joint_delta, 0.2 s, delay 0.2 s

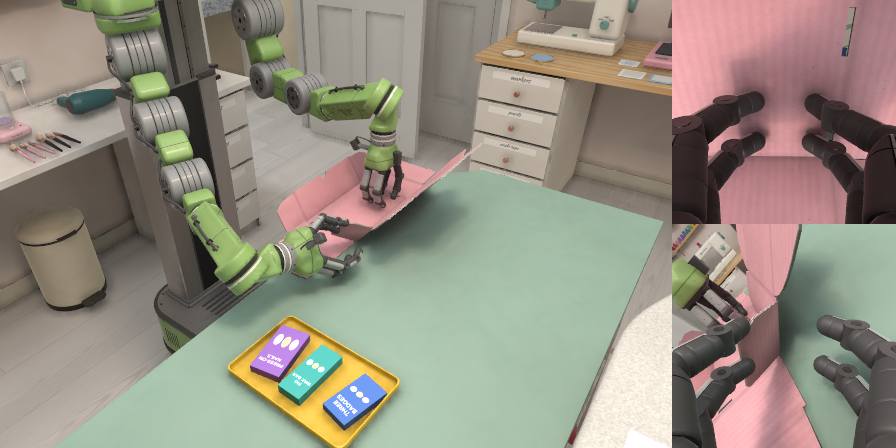R joints 23 42 5 46 120 -125 83, 654 -178 857, 21 95 -24, 72 -32 -62, 50, tips 18 -33 147, 18 33 147, -18 33 147, -18 -33 146. L joints -14 16 63 32 55 -141 -22, 583 68 818, 0 0 -100, 2 100 0, 30, tips 18 23 146, 18 -23 146, -18 -23 146, -18 23 146. Torso joints 575. Base. Camera 1199 -888 1517, -51 64 -57, 79 61 -3

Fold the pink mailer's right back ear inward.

R456411535590488565510501t500499500i500500500m500500500r500500500 L499500494501495504498503i500497501m500500500r500501501 B500500500
